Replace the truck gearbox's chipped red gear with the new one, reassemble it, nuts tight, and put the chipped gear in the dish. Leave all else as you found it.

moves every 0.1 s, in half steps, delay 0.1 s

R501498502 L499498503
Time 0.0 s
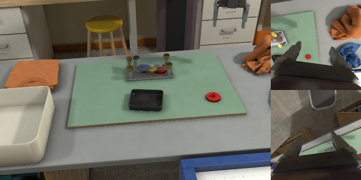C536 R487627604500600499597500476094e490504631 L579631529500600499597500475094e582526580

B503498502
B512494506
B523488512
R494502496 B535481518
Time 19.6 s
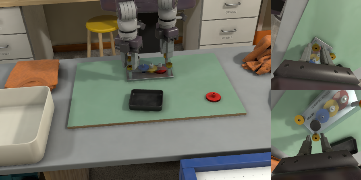C536 R483664514500600500579500439032e474548551 L520663535499600499523499403032e530540556

R501500502500620500500 L500500500500620500500
R501500502498620501500 L500500500500620500500
R501502502498620501500 L501502502500620500500
R501502502500620500500 L501502502498620501500
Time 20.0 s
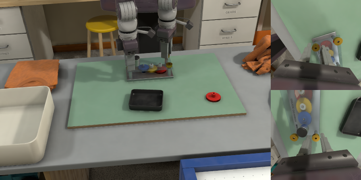C536 R484664514500600500501500400032e474548551 L520664535499600500438500422032e530541556

R501502502500620500500 L501502502498620501500
R500500500500620500500 L501500502500620500500
R501498502500620500500 L499500503500620500500
R499498503498594501487 L499500503500594500487
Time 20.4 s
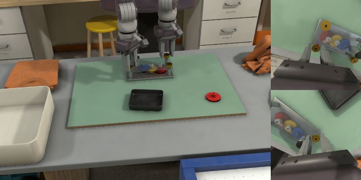C536 R484665514501600500423501437032e474549551 L520664535499600500400499499032e530541555

R499498503498546501500 L501498502500546500500
hold
hold
R501498502500472500500 L501498502498472501500
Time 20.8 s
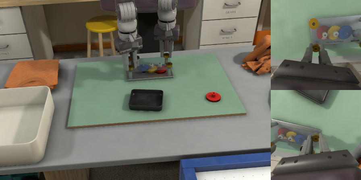C536 R483665514501600499411500454023e474549551 L520664535500600500402500520023e530541555

R501498502500426500500 L501498502498426501500
R501498502500392500500 L501498502500392500500
R501498502500380500500 L501498502500380500500
R501498502500380500500 L500498500500380500500
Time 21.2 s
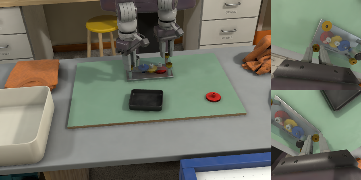C536 R484665514500600499462500408023e474549551 L520664535499600499412499452023e530541556

R501498502500380500500 L500498500500380500500
R501498502500382500500 L500498500500380500500
R501498502500380500500 L500498500500380500500
R501498502500380500500 L500498500500380500500
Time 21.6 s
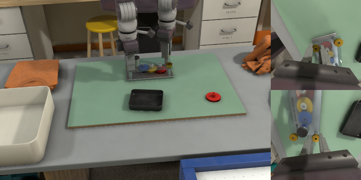C536 R484665514500600499548499412023e474549551 L520664535500600499482499402023e530541556

R501498502500378500500 L500496500500380500500
R501498502500380500500 L500496500500380500500
R501498502500378500500 L500496500500378500500
R501498502500380500500 L501496502500380500500
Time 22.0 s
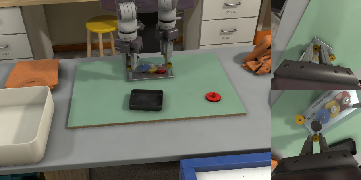C536 R483665514500600499599500484023e474549551 L520664535500600499567500425023e530541556

R501498502500382500500 L501496502500382500500
R501498502500382500500 L501496502500382500500
R501498502500380500500 L501496502500380500500
R501498502500378500500 L501496502500378500500
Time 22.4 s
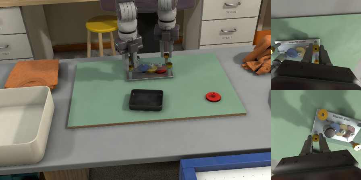C536 R483665514500600499575500567023e474548551 L520664535500600500600500505023e530541556

R501498502500380500500 L501496502500380500500
R501498502500380500500 L501496502500380500500
R501498502500380500500 L501496502500380500500
R501498502500378500500 L501496502500378500500
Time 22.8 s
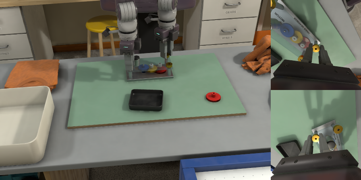C536 R483664514500600499495501600023e474548552 L520664535500600500559500581023e530541556

R501498502500380500500 L501496502500380500500
R501498502500378500500 L501496502500378500500
R501498502500380500500 L501496502500380500500
R501498502500408500510 L501496502500408500510
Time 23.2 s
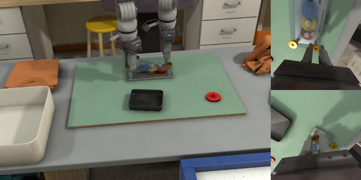C536 R483664514500600499418501558023e474548552 L520664535499600500473500596023e530541556

R501498502500456500509 L501496502500456500509
R501498502500488500500 L501498502500488500500
hold
R500498500500528500500 L499498503500528500500
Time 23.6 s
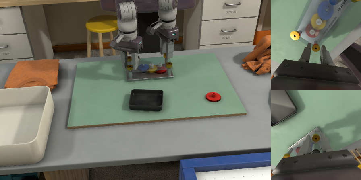C536 R484664514500600499408501540032e474548551 L520664535499600500454500589032e530541556

R501494502500576500500 L499494503500576500500
R499494503500608500500e501498504 L501492502500610500500e497494497
R499496503500618500500 L501496502500618500500
R500498500500620500500 L500500500500620500500
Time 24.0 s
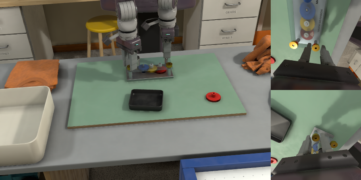C536 R484664514501600499456501590032e474548552 L520663535500600500522500598032e530540555

R501500502500620500500 L500500500500620500500
R501498502501620502500 L501498502500620500500
R499498503501622502500 L500498504500620500500
R499498503500622500500 L499498503500620500500
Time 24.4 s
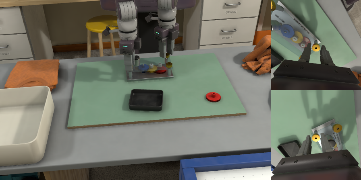C536 R483664514500600500543500590032e474548552 L520663535500600500590500544032e530540556

R501498502500620500500 L501498502500620500500
R501498502500620500500 L501500502500622500500
R501498502500620500500 L501500502501622502500
R501498502500622500500 L500498500500620500500
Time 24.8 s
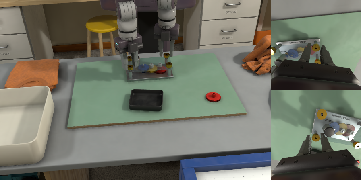C536 R484664514500600500597500524032e474548552 L520663535500600500590500457032e530540555

R501498502500620500500 L500498500500620500500
R501498502498620501500 L501498502500620500500
R499500503498622501500 L501498502500620500500
R499500503500622500500 L501498502498622501500
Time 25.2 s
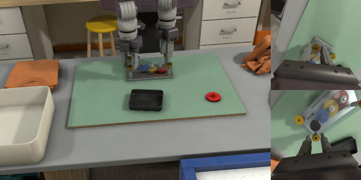C536 R484664514500600499578499438032e474548552 L520663535500600500523500403032e530540555

R501498502500618500500 L499500503498620501500
R500498500500620500500 L499500503500620500500
R501500502500620500500 L501502502500620500500
R501502502500620500500 L501502502500620500500
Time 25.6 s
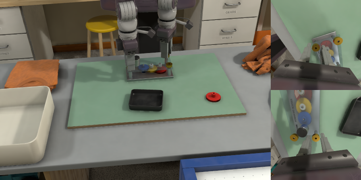C536 R483664514500600500501500400032e474548552 L520664535499600499438499422032e530540555

R501502502500620500500 L501502502500620500500
R500502500498618501500 L501500502500618500500
R500500500498620501500 L501500502498620501500
R501498502500594500500 L501498502498594501500
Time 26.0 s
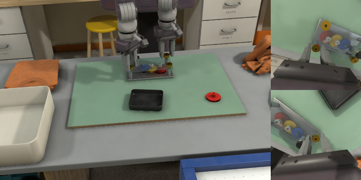C536 R484665514500600500422500437032e474549551 L520664535499600499400499500032e530541555

R501498502500546500500 L501498502500544500500
L499498503500512500500
hold
hold
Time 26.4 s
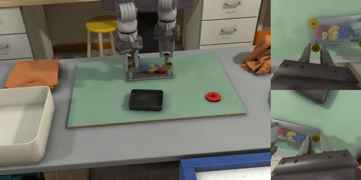C536 R484665514500600500411500454032e474549551 L520664535499600499402500520032e530541555

R499498503500498500487 L501500502500498500487
hold
L500498500
hold
R501498502500474500494 L500498500500474500495
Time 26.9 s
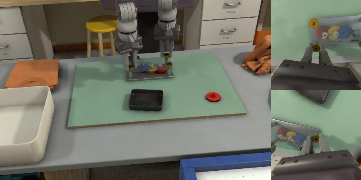C536 R484665514500600500412500453024e474549551 L520664535499600500402500519024e530541555

R501498502500426500500 L500498500500426500500
R501498502500392500500 L500498500500392500500
R499498503500382500500 L500498500500382500500
R499496503500380500500 L499498503500380500500
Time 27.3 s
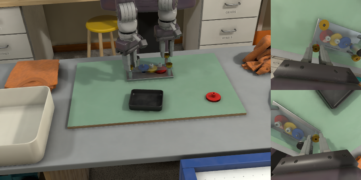C536 R484665514500600500451500413024e474549552 L520664535499600500407499463024e530541555

R499496503500378500500 L499498503500378500500
R499496503500380500500 L499498503500380500500
R501496502500380500500 L499498503500380500500
R501496502500380500500 L499498503500380500500
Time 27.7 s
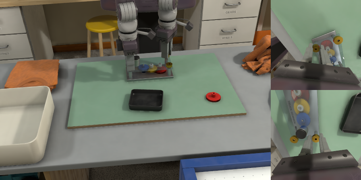C536 R484665514500600499538499408024e474549552 L520664535499600499472499404023e530541555

R500496500500380500500 L499498503500380500500
R500496500500380500500 L498498501500380500500
R500496500500378500500 L498498501500378500500
R500496500500378500500 L498498501500378500500
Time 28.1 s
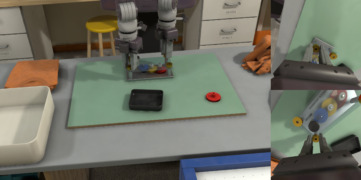C536 R484665514500600499596500472024e474549552 L520664535500600499557499418023e530541555

R500496500500380500500 L500498500500380500500
R500496500500380500500 L500498500500380500500
R500496500500378500500 L500498500500378500500
R501496502500378500500 L500498500500378500500
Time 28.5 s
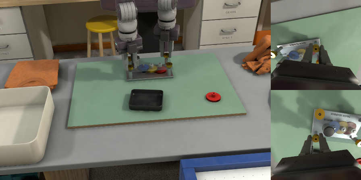C536 R483665514500600499582500558024e474549552 L520664535500600499600500493023e530541555

R501496502500380500500 L500498500500378500500
R501496502500380500500 L500498500500378500500
R501496502500380500500 L500498500500380500500
R501496502500378500500 L501498502500378500500
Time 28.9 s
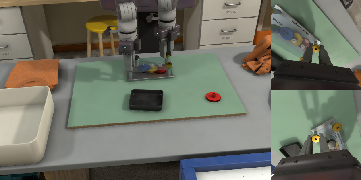C536 R483665514500600499506501600024e474549552 L520664535500600500567500574023e530541555

R501496502500380500500 L501498502500380500500
R501496502500380500500 L501498502500380500500
R501496502500378500500 L501498502500378500500
R501496502500382500500 L501498502500382500500
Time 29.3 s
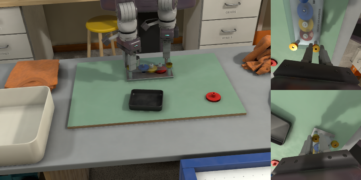C536 R483665514500600499425501566024e474549552 L520664535499600500484500599023e530541555

R501496502500382500500 L501498502500382500500
R501496502500406500510 L501498502500406500510
R501496502500454500508 L501498502500454500509
hold
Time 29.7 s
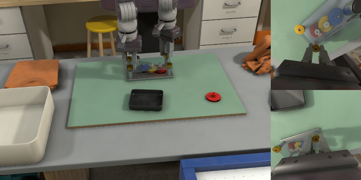C536 R484664514500600499400500498033e474549552 L520664535499600499421500562033e530541555

hold
R499498503500528500500 L499496503500528500500
R499496503500574500500 L499494503500574500500
R501494502500608500500 L501494502500608500500
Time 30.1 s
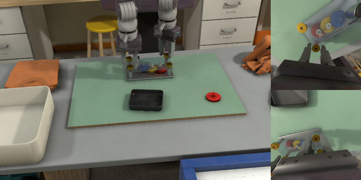C536 R484664514500600499401500512032e474548552 L520664535499600500430500572032e530540555

R501496502500618500500 L501496502500618500500
R501498502500620500500 L500498500500620500500
R499498503500620500500 L500500500498620501500
R499498503500622500500 L501500502498620501500
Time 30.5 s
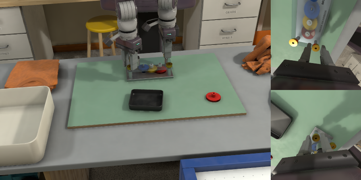C536 R484664514501600499446501584032e474548552 L520663535500600500511500599032e530540556

R501500502500618500500 L501498502500618500500
R501500502501618502500 L499498503500620500500
R501498502501622502500 L501498502500622500500
R501498502500620500500 L501498502500618500500
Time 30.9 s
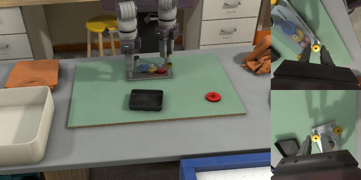C536 R484664514500600500532500595032e474548552 L520663535499600499585501553032e530540556

R501498502500620500500 L501498502500620500500
R499498503500618500500 L499498503500620500500
R499498503498620501500 L500498500500620500500
R501498502498620501500 L500500500500620500500
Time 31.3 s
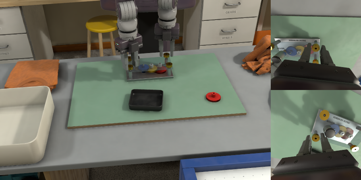C536 R483664514500600500594500535032e474548552 L520663535499600500595500468032e530540556

R501498502500622500500 L501500502500622500500
R500500500500622500500 L501500502498622501500
R500502500500620500500 L501500502498620501500
R501502502500618500500 L499502503500618500500
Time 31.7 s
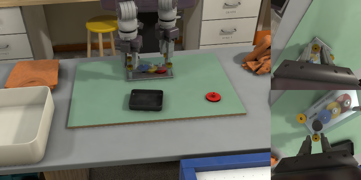C536 R483664514500600500585500447032e474549552 L520664535499600499533500406032e530541556

R501502502500620500500 L499502503500620500500
R501500502498620501500 L501502502500620500500
R501500502498622501500 L500500500498622501500
R501498502500592500487 L501498502498592501487
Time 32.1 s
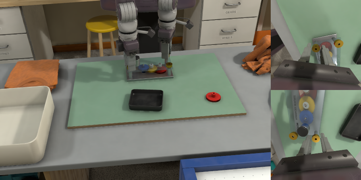C536 R484665514500600500512500401032e474549552 L520664535499600500447500415032e530541556

R499498503500544500500 L501498502500544500500
hold
hold
R499498503500472500500 L499498503500472500500
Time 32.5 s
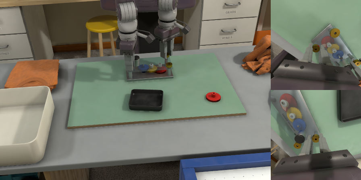C536 R484665514500600500481500402023e474549552 L520664535499600500423499436024e530541556

R499498503500426500500 L499498503500426500495
R499498503500392500500 L499498503499392498500
R501498502500382500500 L499498503499382498500
R500498500500380500500 L499498503500380500500
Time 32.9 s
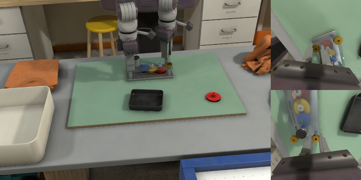C536 R484665514500600500539500408023e474549552 L520664535500600499472499404023e530541556

R500498500499380498500 L499498503500380500500
R500498500499380498500 L498498501500380500500
R500498500500382500500 L498498501500382500500
R500498500500380500500 L498498501500380500500
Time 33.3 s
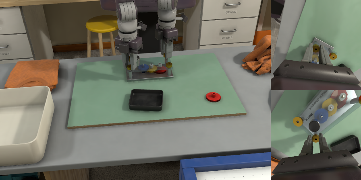C536 R483665514500600499596500472023e474549552 L520664535500600499557500418023e530541556

R500498500500378500500 L500498500500378500500
R500498500500380500500 L500498500498380501500
R500498500500378500500 L500498500498378501500
R500498500500380500500 L500498500500380500500
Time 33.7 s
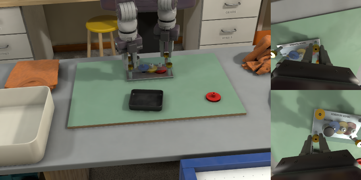C536 R483665514500600499581501558023e474549552 L520664535500600499600500494023e530541556

R503498501500382500500 L500498500500382500500
R503498501500380500500 L500498500500378500500
R503498501502380499500 L501498502500378500500
R501498502500380500500 L501498502498380501500
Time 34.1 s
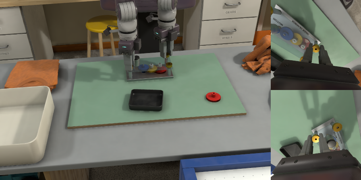C536 R483665514500600499506501600023e474549552 L520664535500600500567500574023e530541556

R501498502500380500500 L501498502498382501500
R501496502500378500500 L501498502500380500500
R501496502500380500500 L501496502500380500500
R501494502499380498500 L501494502500380500500
